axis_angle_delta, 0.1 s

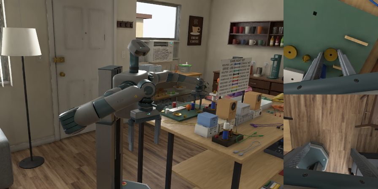R 285 -543 234, 0 -1 -100, -63 -78 0, 128. L 453 827 32, 0 0 -100, 100 -10 0, 44. Base. Camera 535 -1494 712, -26 93 -24, 96 28 3

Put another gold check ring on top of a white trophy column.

right position: 0.0 0.0 0.0
left position: 0.0 0.0 0.0; gripper: 3.3
base: 0.0 0.0 0.0
